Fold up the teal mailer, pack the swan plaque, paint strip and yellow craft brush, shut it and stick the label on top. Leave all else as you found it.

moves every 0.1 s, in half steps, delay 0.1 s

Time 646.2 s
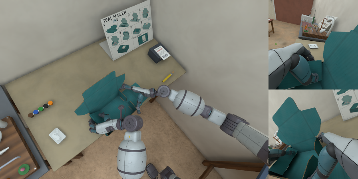C564 R526725330435544438431500573119t522456630i530659631m505660631e678686288 L482720302454570555573495568037t521471653i530414654m506413654e532704180

Lt499498500m500502500
Rm500500501 Li500502500
R498502499t500504503i500496504m500496504 Lt499501500
R496500499t500507507i500493507m500492507
R493500499t500511510i500495505m500490509
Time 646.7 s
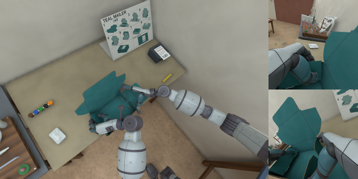C564 R526725330435544438431500573119t521456630i530659632m505660633e678686288 L482720302454570555573495568032t521468652i530416654m506415654e532704180

R492500501t501511509i500501498m500490509 Lt500501501i500501500
R493502499t501507506m500495504
Rt501500498m500495504
Rt501501499i500497503m500500499
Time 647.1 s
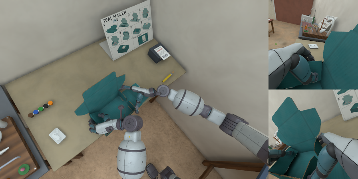C564 R525725330435544438431501572119t521463638i530657633m505649643e677686289 L482720302453570555573495568035t521470653i530415655m506414655e532704180

Rt500503500i500495504m500500499 Lm500501500
Rt500505503
R498500499t500504502m500499500
hold
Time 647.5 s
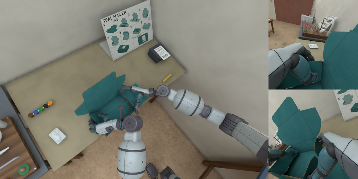C564 R525725330435544438431501572119t521462636i530654636m505649642e677686289 L482720302453570555573496568035t521470653i530415655m506414655e532704180

hold
Rt501502502
Lt500501500
hold
hold
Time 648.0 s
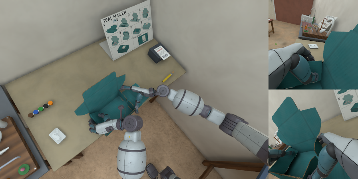C564 R525725330435544438431501572119t521463636i529653636m505648642e677686289 L482720302453570555573496568036t521470653i530415655m506414655e532704180

hold
hold
R500500497t501503502
hold
R501500496
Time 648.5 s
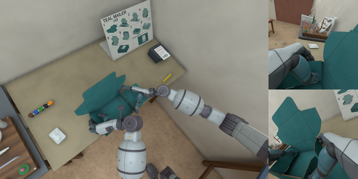C564 R525725330435544438431501572119t521463636i529653636m505648642e677686289 L482720302453570555573496568037t521471653i530415655m506414655e532704180

Rt501502501i500498501m500498501
hold
hold
hold
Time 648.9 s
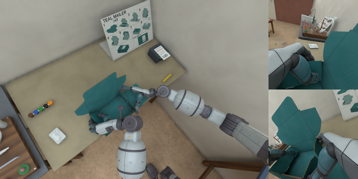C564 R525725330435544438431501573119t521463636i529652636m505648642e678686289 L482720302453570555573496568037t521471653i530415655m506414655e532704180

hold
Ri500500501
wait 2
R500498497502500504500t500502502i500498501
R498496496501500508500
R497494498500500510500 Li500501500
R497492498501500511500
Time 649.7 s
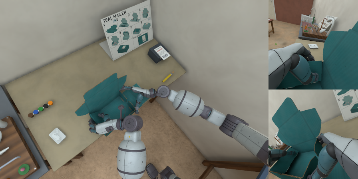C564 R525724329434543438431498573119t521463637i529652637m505647642e677687287 L482720302454570555573496568037t521471653i530415655m506414655e532704180

R497494498503498510500m501499501
R498494496503498510500i501499501
R497494498
Rt500502502
